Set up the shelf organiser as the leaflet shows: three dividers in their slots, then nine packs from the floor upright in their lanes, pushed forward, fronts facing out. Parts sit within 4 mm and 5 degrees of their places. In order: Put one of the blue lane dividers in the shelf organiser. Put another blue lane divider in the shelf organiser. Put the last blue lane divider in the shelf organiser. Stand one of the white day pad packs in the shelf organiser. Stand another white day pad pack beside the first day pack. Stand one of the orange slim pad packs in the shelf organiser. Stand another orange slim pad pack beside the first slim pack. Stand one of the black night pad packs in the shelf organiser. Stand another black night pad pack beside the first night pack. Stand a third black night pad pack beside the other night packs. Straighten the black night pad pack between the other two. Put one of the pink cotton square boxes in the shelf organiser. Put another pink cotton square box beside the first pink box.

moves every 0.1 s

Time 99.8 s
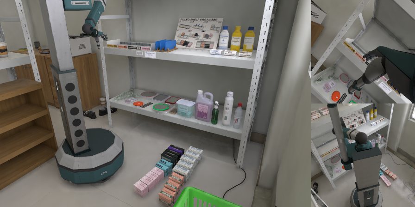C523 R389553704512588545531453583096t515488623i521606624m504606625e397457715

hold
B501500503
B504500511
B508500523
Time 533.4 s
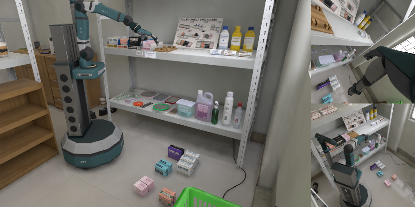C523 R490555659521597493597478493096t515485621i521609623m504609624e366483671

R500540445502515493500
R501543447501514494500
R501544449501513495500
R501542452501511496500
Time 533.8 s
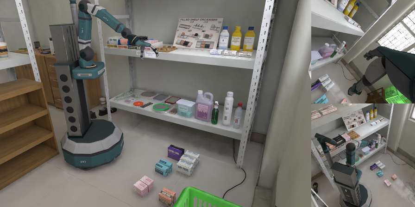C523 R491572638528596491592471474096t515485621i521609623m504609624e375484669

R501538457500510498500
R501529467500507499500
R500519478500504499500
R500509488499502499500
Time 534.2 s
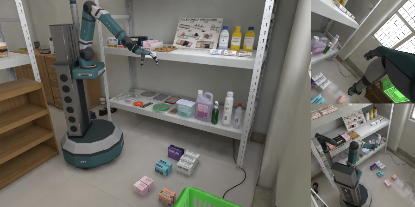C523 R491583627529595489589469465096t515485621i521609623m504609624e385486664

hold
hold
hold
hold
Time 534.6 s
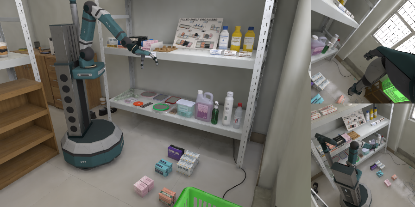C523 R491583626529595488589469466096t515485621i521609623m504609624e385486663

hold
hold
hold
hold
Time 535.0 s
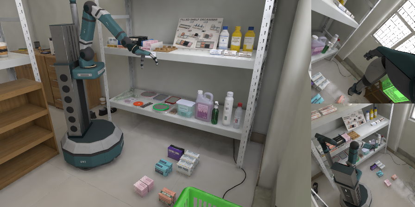C523 R491583626529595488589469466096t515485621i521609623m504609624e385486663

done
